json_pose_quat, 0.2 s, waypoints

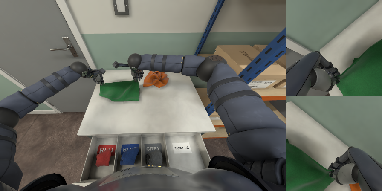R 628 4 898, -5 0 -100, 100 -7 -5, 0, tips 15 42 124, 22 52 126, 3 50 126, -13 47 122, -28 49 109. L 646 249 870, 0 0 -100, -100 8 0, 0, tips 15 -38 124, 21 -50 126, 4 -50 125, -13 -47 121, -28 -49 110. Base. Head -5 52. Camera 125 -6 1356, 61 -5 -79, -9 -100 0
{"right": {"position": [0.628, 0.004, 0.898], "rotation": [0.017, -0.732, -0.681, 0.016], "gripper": 0.000, "thumb": [0.015, 0.042, 0.124], "index": [0.022, 0.052, 0.126], "middle": [0.003, 0.050, 0.126], "ring": [-0.013, 0.047, 0.122], "little": [-0.028, 0.049, 0.109]}, "left": {"position": [0.646, 0.249, 0.870], "rotation": [0.001, 0.677, -0.736, 0.001], "gripper": 0.000, "thumb": [0.015, -0.038, 0.124], "index": [0.021, -0.050, 0.126], "middle": [0.004, -0.050, 0.125], "ring": [-0.013, -0.047, 0.121], "little": [-0.028, -0.049, 0.110]}, "base": [0.000, 0.000, 0.000], "head": [-0.088, 0.907]}

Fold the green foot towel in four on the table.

{"right": {"position": [0.629, 0.003, 0.909], "rotation": [0.014, -0.730, -0.684, 0.013], "thumb": [0.020, 0.078, 0.104], "index": [0.019, 0.030, 0.115], "middle": [0.005, 0.038, 0.120]}, "left": {"position": [0.647, 0.249, 0.892], "thumb": [0.020, -0.074, 0.105], "index": [0.019, -0.028, 0.114], "middle": [0.005, -0.041, 0.120], "little": [-0.028, -0.050, 0.109]}, "head": [-0.086, 0.907]}
